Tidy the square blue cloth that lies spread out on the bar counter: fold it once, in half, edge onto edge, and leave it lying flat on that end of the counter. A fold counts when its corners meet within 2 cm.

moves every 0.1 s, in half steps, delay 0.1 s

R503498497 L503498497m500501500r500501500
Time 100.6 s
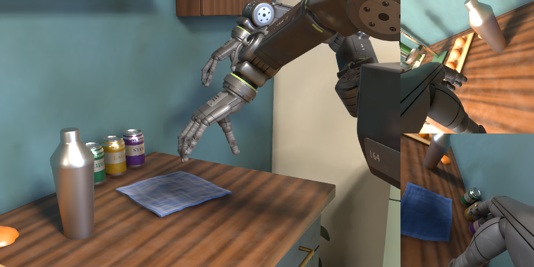C515 R515543547500600500402500479081t513490603i518589604m503590605r489590602l476588586e607516575 L504561447500600500598500521081t513510603i518411604m503410605r489410602l476412586e559493387

R500502494500496500500t500506501i500494501m500494500r500494500l500496502 L503500503500502500500t500494501i500506501m500506500r500506500l500504502
R496508487501490501500t500511501i500489501m500488500r500488500l500491504 L505502512500506500500t500489501i500511501m500512500r500512500l500509504
R488520475501480501500t500511501i500488501m500488500r500488500 L506508530501512501500t500488501i500512501m500512500r500512500
R479532462500468503500t500512500i500489500m500488500r500489500 L508514547501520501500t500488500i500511500m500512500r500512500
R473542452500460503500t500512500i500489500m500488500r500488500l501494503 L508520560501526501500t500488500i500511500m500512500r500512500l501506503
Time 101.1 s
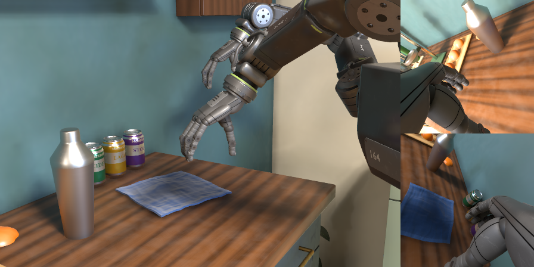C515 R515544546500600500403500474068t513499605i518579606m503580605r489580602l476580589e606517575 L504561449500600500598500519068t513501605i518421606m503421605r490420602l476419589e559494388

R470544446501454504500t500512500i500489500m500488500r500488500l501489502 L510522564501528501500t500488500i500511500m500512500r500512500l501511502
R469544445501454504500t500513500i500489500m500488500r500488500l500484502 L510524564501530501500t500487500i500511500m500512500r500512500l500516502
R469544442501454504500t500501500i500498500m500498500r500495500l500490500 L511524563501530501500t500499500i500502500m500502500r500505500l500510500e483516537
R469544442501454504500t501509499i500496499m500498499r500495500l500494500 L512524564501530501500t500491498i500504499m500502499r500505500l500506500e478524536
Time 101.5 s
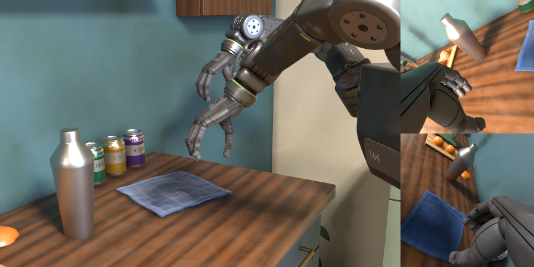C515 R509551538498600501413498451041t513512605i518566606m503566605r490566602l477569592e597523578 L505565460499600500600501503040t513487605i518434606m503435605r490434602l477431592e555497393

R469544442501454504500t500500499i500496500m500497500l500500499 L510524564501528501500t500500499i500504500m500503500l500501500e473536530
R469544445501454504500t500503500i500495500m500495500r500496500l500497500 L510526564501528501500t500497500i500505500m500505500r500503500l500503500e465552524
R469544445501454504500t499502500i500496500 L510528564501528501500t500498501i500504500r500502500e462560521
R469544445501454504500t500508499i500496499 L508528563501530501500t501490499i500504499e464564522
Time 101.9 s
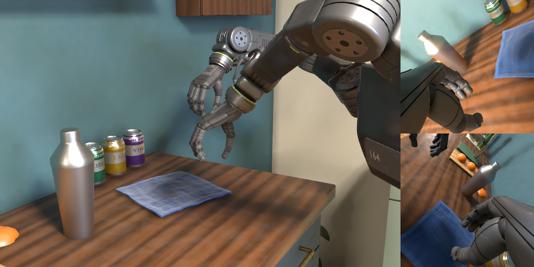C515 R503559528496600501430497429032t513516604i518561605m503562605r490561602l477564591e584531579 L506570471499600500599501486032t513483604i518439605m503438605r490439602l477437592e551502398

R469544445501454504500t501520496i500491498m500496499 L511530563501530501500t502478494i500510497m500504498e466566522
R469544445501454504500t500501500i500499500m500499500 L510530561503530503500t500498500i500501500m500501500e469568525
R469544445501454504500t501506499i500496500m500496500 L510530561503528503500t499506501i500497501e470570527
R469544445501454504500t499490502i500505501m500501500 L510532561503528503500e475570528
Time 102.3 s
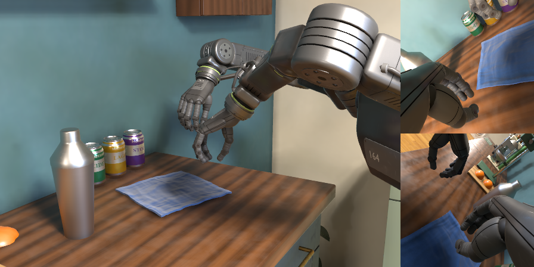C515 R497567519494600500452497412014t513529602i518554604m503558605r490560602l477561592e571541578 L507575483499600501595502469012t514469601i518446604m503442604r490440602l477438592e545512402

R470546443501454504500m500501500 L510532561501528501500e477574531
R472548445501454504500 L510534559501528501500e481574533
R470548446501454504500e430544456 L510534559501528501500e486572535
R471548448501454504500e436528456 L510538559501530501500e490574536
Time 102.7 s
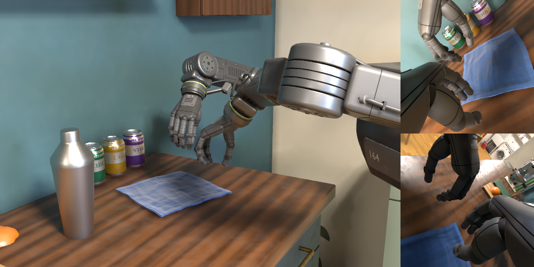C515 R491575510492600498477497403026t512520604i518559605m503559605r490560602l477561592e558552572 L508580493498600502589503454026t512480604i518441605m503441605r490440602l477438592e541524407

R471548448504454504500e438514456 L509538557501530501500e493576536
R473550449503454506500e440508455 L510540556503530503500e495578537
R473554452501454504500e444508453 L509542554503528503500e501576537
R475558455501454504500e446504452 L509546551503528503500e504576537
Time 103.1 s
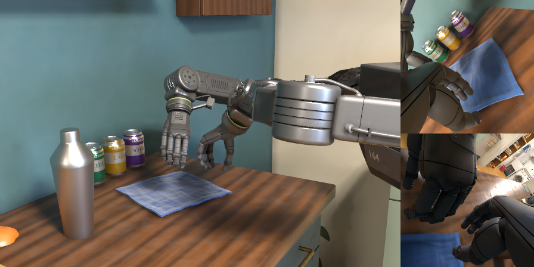C515 R486584501490599497505498400027t512520604i518559605m503559605r490560602l477561592e547556564 L509587504498600502579503439027t512480604i518441605m503441605r490440602l477438592e540537413

R478560458501454504500e447500451 L507548550501528501500e510574537
R482560465503456506500e453498451 L508552541501528501500e507566534
R486562472501458504500e458502454 L507554534501526501500e511560530
R491554481501464504500e468502462 L506548524501522501500e512554522
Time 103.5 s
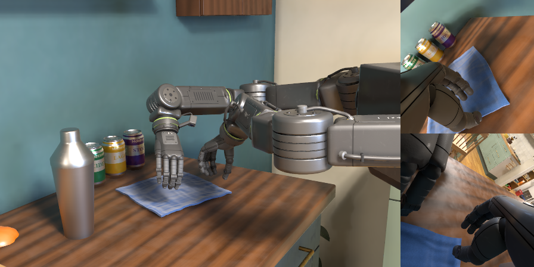C515 R481594494489599495532498405027t512520604i518559605m503559605r490560602l477561592e538556556 L510595512498600503568504426027t512480604i518441605m503441605r490440602l477438592e541549419

R496540490503474503500e477502472 L504536513501516501500e509546513
R500522494501484501500e488500484 L504522504501510501500e507532505
R503510497
hold
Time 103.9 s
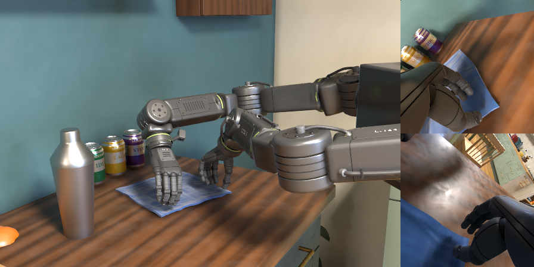C515 R480602492489599494548500412027t512520604i518559605m503559605r490560602l477561592e534556551 L511603516498600504559505419027t512480604i518441605m503441605r490440602l477439592e543557421

hold
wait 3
L504496496
R506496497
hold
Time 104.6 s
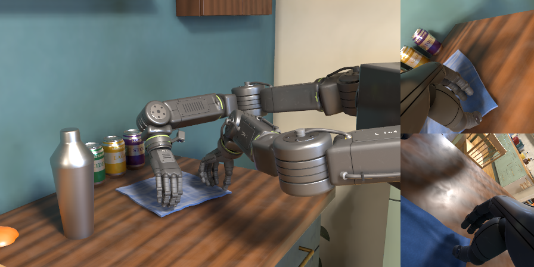C515 R480603492489599494549500413027t512520604i518559605m503559605r490560602l477561592e534556551 L511603516497600504559505419027t512480604i518441605m503441605r490440602l477439592e543557421

hold
hold
R501498499
R501502499 L504500499
R503506500 L504506502
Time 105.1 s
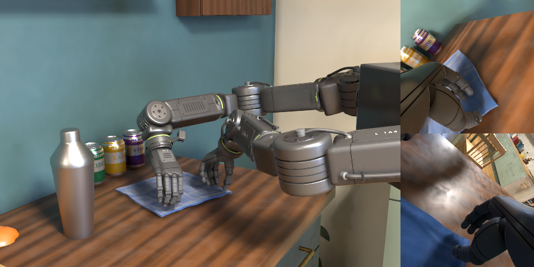C515 R480603491489599494549500413027t512520604i518559605m503559605r490560602l477561592e534556551 L511603516497600504559505419027t512480604i518441605m503441605r490440602l477439592e543557421

R504510502 L504510502
R503512503e500498500 L503512503
R503512503e500496500 L503512500
R501512501e499496499 L503512500
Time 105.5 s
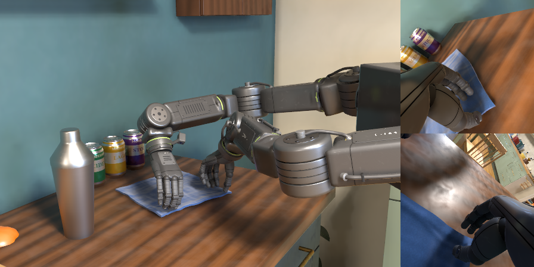C515 R480605492489599494549500413027t512520604i518559605m503559605r490560602l477561592e534557551 L511605516497600504559505419027t512480604i518441605m503441605r490440602l477439592e543558421

R501512499e497498497 L503512497
R503512497e497498497 L503514497
R503512497e497498497 L503514497
R504512499e497500497 L501512499e505516506
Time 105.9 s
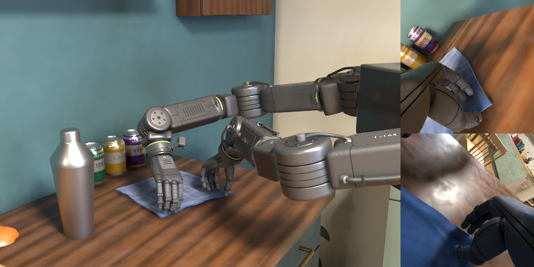C515 R480607492489599494549500413027t512520604i518559605m503559605r490560602l477561592e534556551 L511607516497600504559505419027t512480604i518441605m503441605r490440602l477439592e543559422

R503512500e497500497 L503512500e507520505
R501514499t501500500 L504514499e507520505
R501498499 L501498499e500496503
Lt501501501e500496500
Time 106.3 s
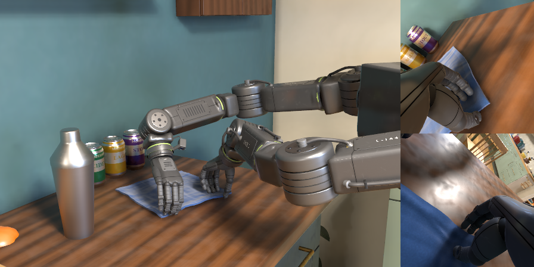C515 R480608492489599494549500413028t511519604i518559605m503559605r490560602l477561592e534555551 L511608516497600505558506419026t512479604i517440605m503441605r490440602l477439592e544562422

Lt501502501i500501500
hold
Rt501500501 L503500497m500499501
hold
Rt502500501
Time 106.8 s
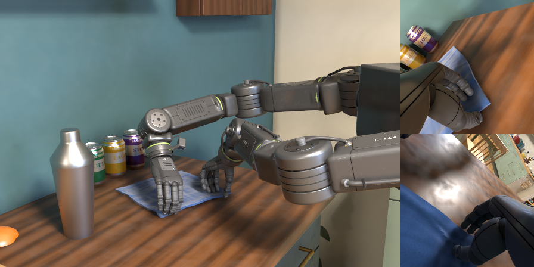C515 R480608492489599494549500413027t512520604i518559605m503559605r490560602l477561592e534555551 L511608516497600504558505419027t513481605i517441605m503441605r490440602l477439592e544561422

R503502500 L503502497m500499500
R503504500t501504500i500498500m500498500r500497500l500498500 L503506497t500497500i500502500m500502500r500502500l500502500
Rt501507499i500496500m500496500r500495500l500495500 Lt500495500i500505500m500505500r500505500l500505500
R503504497r500495500 Lt500495500r500505500
R501504499500500500500i500496500m500495500r500495500l500495500 Lt500495500i500505500m500505500r500505500l500505500
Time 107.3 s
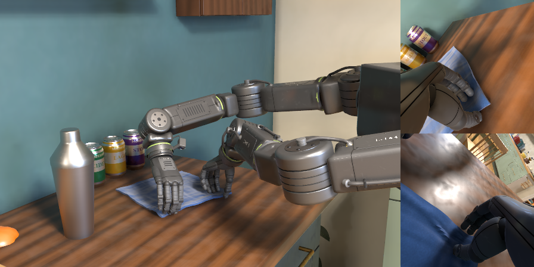C515 R480608492489599494549500413022t512522605i518557605m503557605r490556602l477558592e534555551 L511608516497600504558505419023t512479605i517443605m503444605r490443602l477441592e544561422

Rt501505500i500496500m500495500r500495500l500495500 Lt500494500i500505500m500505500r500505500l500505500
R501504499i500496500r500495500l500495500 Li500505500m500505500r500505500l500505500
Rt500504500i500495500m500495500r500494500l500495500 Lt501493499i500506500m500505500r500505500l500505500
Rt500506500i500495500m500495500l500495500 Lt501492499i500506500m500505500r500505500l500505500
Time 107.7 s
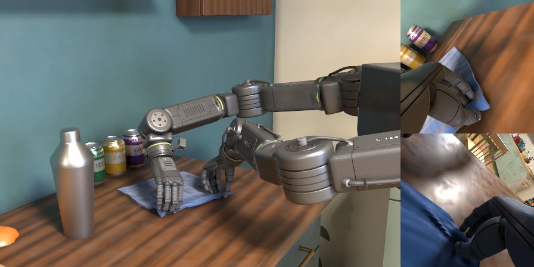C515 R480608492488599494549500413014t512525605i518552605m503551605r490550602l477552592e534555551 L511608516497600504558505419014t512476605i517449606m503450605r490450602l477448592e544561422

Rt501506500i500495500l500497500 Lr500503500
Rt501504499i500499500m500499500r500498500l500497500 Lt500495500
Rt502512496i500495498m500497499r500495500l500495500 Lt501493498i500506498m500502499r500506500l500506500
Rt503520493i499491497m500495498l500495500 Lt501485495i500511496m500505498r500507500l500506500
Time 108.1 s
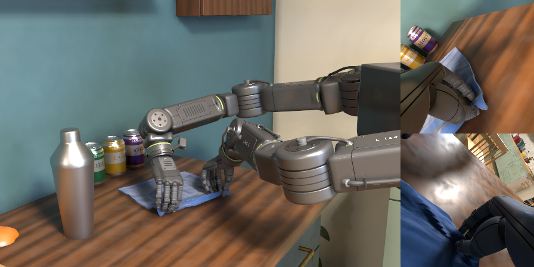C515 R480608492488599494549500413009t512527605i518548605m503548605r490546602l477548592e534555551 L511608517497600505558506419006t513470605i517452606m503452606r490453602l477452592e544561422

Rt503524491i499488496m500493498 Lt502479491i499514494m500507497l500506500
hold
Rt503520491m501494497 Lt502481491i499514494
R502496496t504521491i500489495m501494497r500499500l500499500 L502498496497502500500
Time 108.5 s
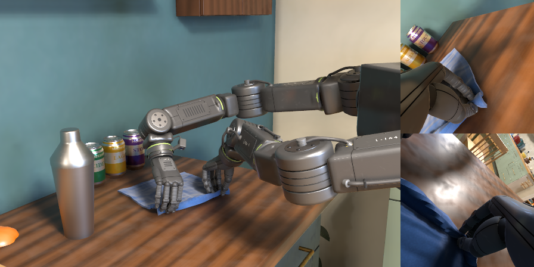C515 R480608492489599494549500413001t512532604i517546605m503546605r490542602l477544592e534555551 L511608516497600505558506419001t513467604i517453605m503454605r489459603l476458592e544561422

R502488493500502500500 L502488490i500514495
R503476476500506500500r500499500 L506476471497506500500m501506498
R503468459500510500500 L511468447497508497500
R506470435500512500500m500493497 L514470420497512497500t501480491r500501500l501501500
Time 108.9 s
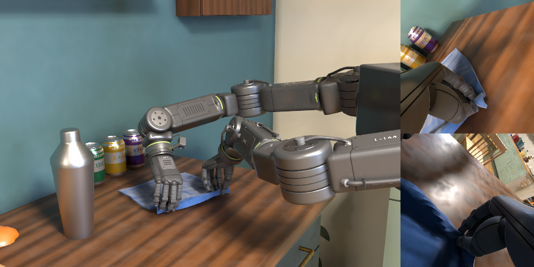C515 R480606490489599494547500412001t513533604i519546605m504547605r490541602l476543592e534555551 L511606514497600503557504418000t514467604i519454606m503455605r489459603l476458592e543561420

R507478421500512500500e480492475 L514480406496514496500i497514494m501506497r500502500e486488407
R508488417500512500500e477494469 L513490402494514497500e490492406
R507494421500512500500e477496469 L513496407494512497500e496492415
R506498438499510501500 L511498425496510498500e499496431
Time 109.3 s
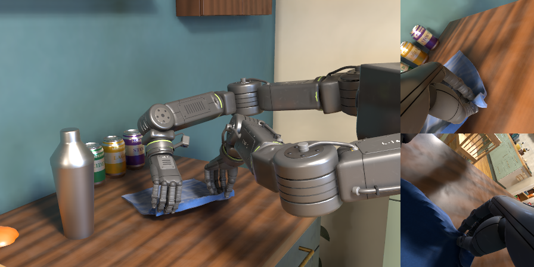C515 R481603478489599495541500409000t513533604i519546605m503546605r490541602l476543592e531553548 L513603499499600501551502414000t513467604i517454606m504455605r489461603l477459592e540559406

R505498458499508501500 L510498448497508497500
R504498478 L506498471
hold
hold
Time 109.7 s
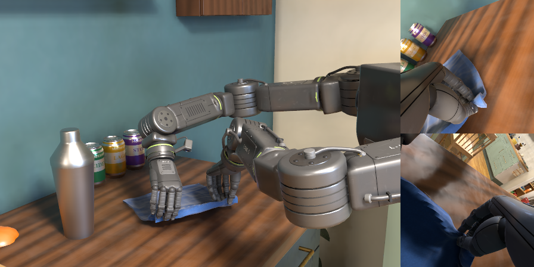C515 R481603471488599495537500407000t512533604i519546605m503546605r490541602l476543592e529553545 L514603490500600500547500412000t513467604i516454606m504455605r489461603l477459592e540558396

R503500497
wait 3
R503490500 L503492500
R501480501 L501482501
R498460507 L498462507501500501500
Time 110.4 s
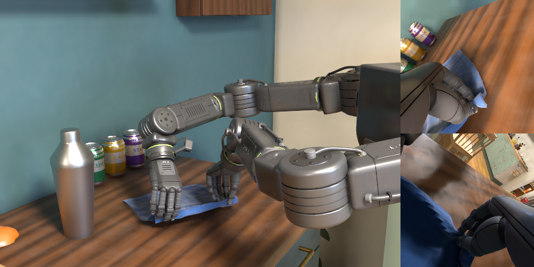C515 R481603471488599495537500407000t512533604i519546605m503546605r490541602l476543592e529553544 L514603490500600500547500412000t513467604i516454606m504455605r489461603l477459592e540558396

R494448514 L494448514506500503500
R486442526 L486442526508500506500
R480446537 L480448537511500506500
R474456545 L475458547512500508500
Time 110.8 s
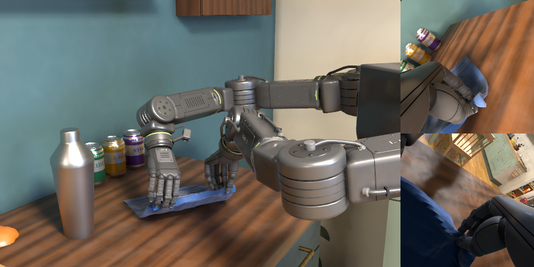C515 R480595473488599495537500407000t512533604i519546605m503546605r490541602l476543592e529551545 L513595492499600502547502412000t513467604i516454606m504455605r489461603l477459592e540555397

R471466551e500476503 L472472552512500508500e498480540
R468482556e499472501 L469484555515500508500e498478545
R466494558l500499500e499474499 L468494556517500509500e501490545
R467508559e497482497 L468508554517498509500e505512544
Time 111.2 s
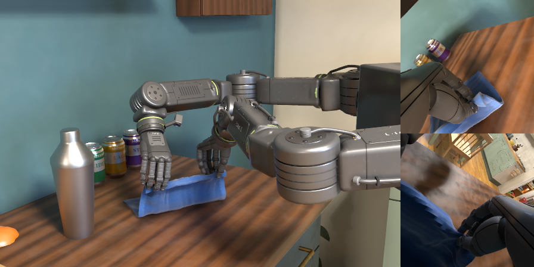C515 R475589482488599495537499407000t513533604i519546605m503546605r490541602l476543592e529547547 L508590501495599509546510412000t513467604i516454606m504455605r489461603l477459592e539552404

R469520555e496488493 L469518552517498509500e506522548
R471532551e495496491 L472532550515498511500
R474540545e491506487 L475542547514500509500
R480546537 L480548537512500508500e515548540
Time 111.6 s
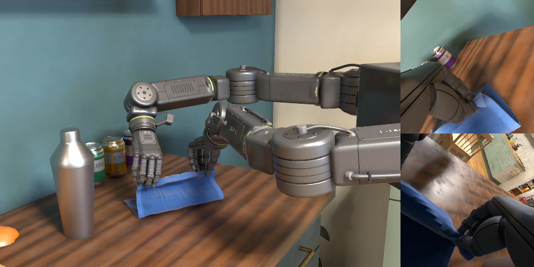C515 R468593492488599495537499407000t512533604i519546605m503546605r490541602l476542592e529545546 L501593512490598519546522414000t513467603i516453606m504454605r489461603l477459592e541555413

R486550526 L485550528510500505500e517550533
R492546518 L491548517507500505500
R497538508 L497540508
R501528504 L500528503
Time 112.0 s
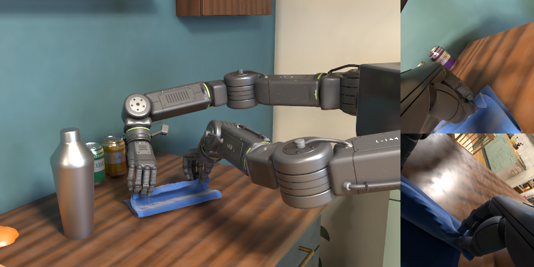C515 R465600497488599495537499407000t512533604i519546605m503546605r490541602l476542592e528547545 L498600517487596524545527415000t513467603i516453606m504454605r489461603l477459592e543561417

R501518501501500501500 L503518500
L503510500
hold
hold
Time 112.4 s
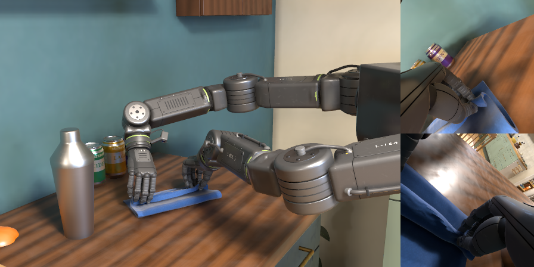C515 R465605498488599495537500407000t512533604i519546605m503546605r490541602l476542592e528549544 L498605518487596524545528415000t513467603i516453606m504454605r489461603l477459592e544564419

R503498497
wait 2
Rt502518492i498490496m501495497r500501500l500502500 Lt502483493i501513495m500505498r500498500l499499500
Rt501507497i499498499m500501499r500507500l500506500 Lt501493497i501504498m500499499r499491501l499494501
Rt500494500i499506500m500507500r500510500l500513501 Lt500506500i501494499m500493499r500488500l499487501
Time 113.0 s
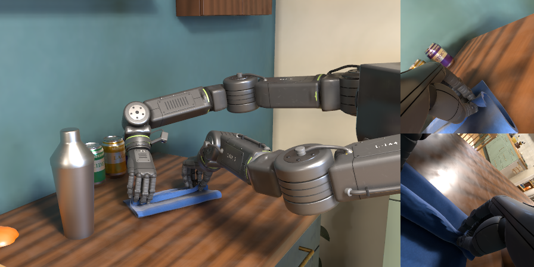C515 R465605498488599495537500407000t512533604i518546605m503546605r490542602l476543592e528549544 L497605518487596524545528415001t513467604i518453606m504454606r489460603l477459592e544564419

Rt500490501i500509500m500509500r500514501l500514500 Lt499510501i499491499m500491500r500488500l500483500
Rt501488501i499509500m500508500r500509500l500509500 Lt499512501i500491499m500491500l501489499
Rr500506500l501505499 Lm500495500r500493499l501494499
Rt500497500i500502500m500501500r500502499 Lt500503500i500498500m500498500
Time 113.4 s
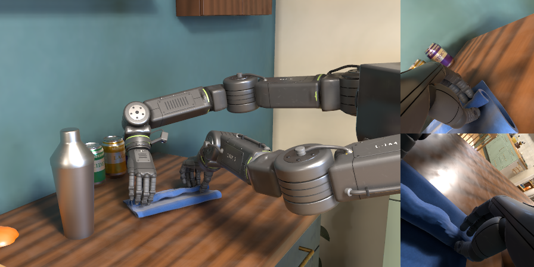C515 R465605498488599495537500407019t513524604i518555605m503555605r490555603l476556592e528549544 L497605518487596524545528415019t512476604i518445605m504445605r489447603l477443592e544564419

hold
R501498501t500501500i500499500 L503498500503500503500t500498500i500499500r500501500l500501500
R498498507 L500498506505500506500t501493499i500501500m500501500r500504500l500504500
R495498515 L496498514512498511500t501489498i500504499m500502499
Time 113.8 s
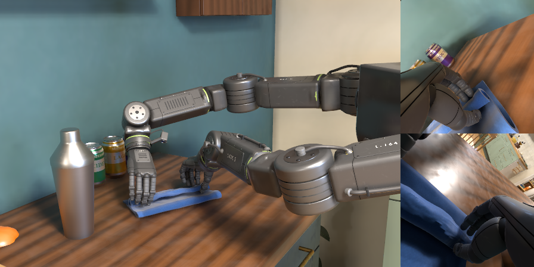C515 R465605498488599495537500407021t513523604i518556605m503556605r489556602l477558592e528549544 L497605518486596525545529415021t513477604i518443605m504444605r489445602l477443592e544564419

R489496524 L490496522516498515500t501488497i500505499m500503499
R484492530 L487494528520498517500t500493498
R483486535e484490479 L486488532522498521500t500498500i500501500r500501500l500501500
R486478532t500494500i500506500m500506500r500506500l500506500e487474482 L490476525518498516500t500503501i500499500m500499500r500500501l500499500
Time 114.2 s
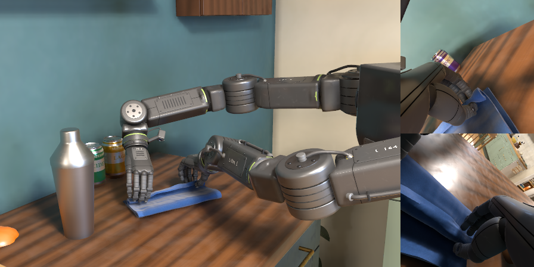C515 R462604502488599495537500407020t513523604i517556605m503556605r489556602l477558592e527550543 L495604522478592533543540419007t513466602i518447604m504446604r489448602l477446592e545567420

R489466524t500488500i500512500m500512500r500510500l500509500e488462484 L498456513507500507500t499511502i500493501m500493501r500493501l499493501
R494452514t500488500i500512500m500512500r500510500l500512500 L516440491496500496500t499520502i500487501m500487501r500488501l499486500
R498438507r500508500 L536428468488502489500t499521502i500486501m500487501r500484500l499486500
R501432501e495430483 L549426447484502485500t500515501m500491500l501489499e474448442
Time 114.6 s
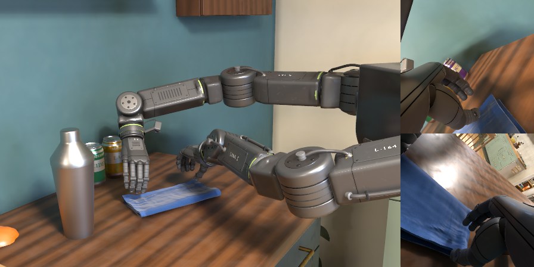C515 R460599507488599495537500407042t513512604i517567605m503567605r489565602l477568592e526544541 L495597524475590536542544421028t512479604i518439605m504438605r489440603l476437593e545566421

R503426497e497418479 L557430435482502484500e474434432
R504430496e498424477 L556440433484502485500e478426434
R509442495e498448483 L550456442485500487500e487438447
R507462496e499468487 L536470459489500491500
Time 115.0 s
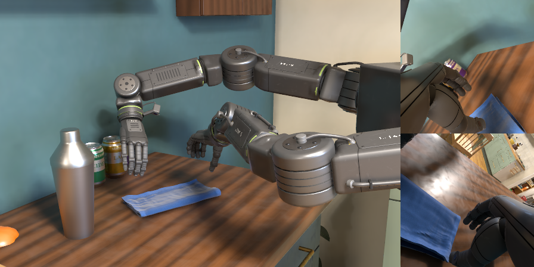C515 R460587506488599495537500407045t513510604i517568605m503568605r489569602l477570592e526532539 L503586514483594528544533417046t512490605i518432605m504432605r489431603l477429592e541557411

R506480497 L522484477
hold
hold
hold
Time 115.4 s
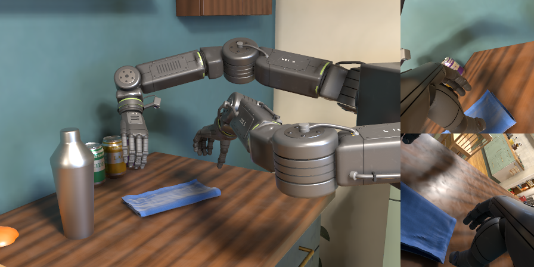C515 R460583506488599495537500407045t513510604i517568605m503568605r489569602l477570592e526527539 L507584510485596525545529416046t512490605i518432605m504432605r489431603l477429592e539551406

hold
hold
R506496497
hold
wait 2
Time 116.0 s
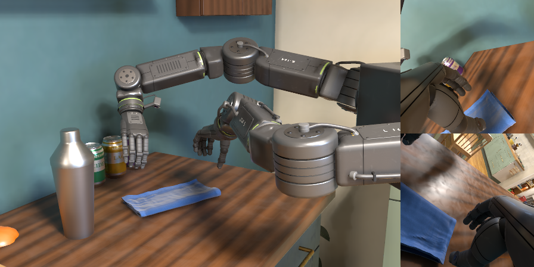C515 R460583506488599495537500407045t513510604i517568605m503568605r489569602l477570592e527527539 L507584510486596525545528416046t513490605i518432605m504432605r489431603l477429592e539551406

hold
hold
hold
hold
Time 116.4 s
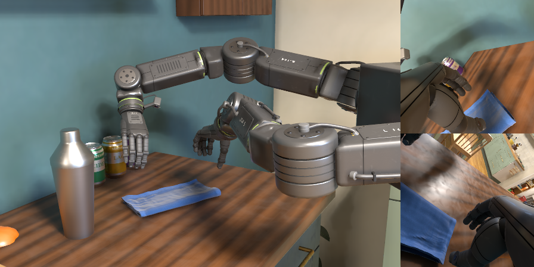C515 R460583506488599495537500407045t513510604i517568605m503568605r489569602l477570592e527527539 L507584510486596525545528416046t512490605i518432605m504432605r489431603l477429592e539551406

hold
hold
hold
hold
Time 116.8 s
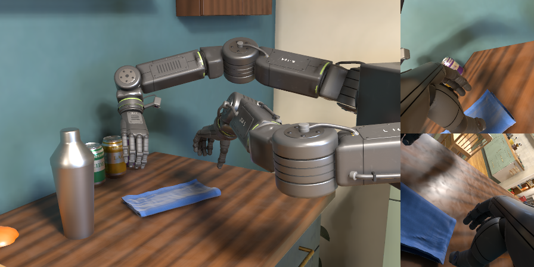C515 R460583506488599495537500407045t513510604i517568605m503568605r489569602l477570592e527527539 L507584510486596525545528416046t512490605i518432605m504432605r489431603l477429592e539551406

done
